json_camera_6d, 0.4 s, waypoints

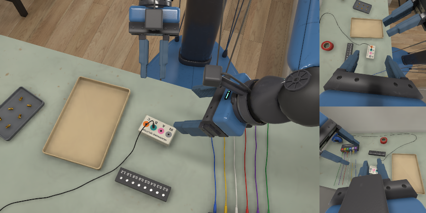R -13 -69 547, -3 99 16, -100 -4 1, 26. L 62 5 527, -58 8 81, 45 -80 39, 76. Camera 697, 1 -44 -90
{"right": {"position": [-0.013, -0.069, 0.547], "rotation": [-0.020, 0.161, -0.987, -0.999, -0.035, 0.014], "gripper": 0.026}, "left": {"position": [0.062, 0.005, 0.527], "rotation": [-0.683, -0.590, -0.432, 0.445, -0.804, 0.394], "gripper": 0.076}}

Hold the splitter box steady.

{"right": {"position": [-0.014, -0.027, 0.634], "rotation": [-0.019, 0.161, -0.987, -0.999, -0.035, 0.014], "gripper": 0.027}, "left": {"position": [0.061, 0.047, 0.614], "rotation": [-0.683, -0.589, -0.432, 0.446, -0.804, 0.392], "gripper": 0.076}}
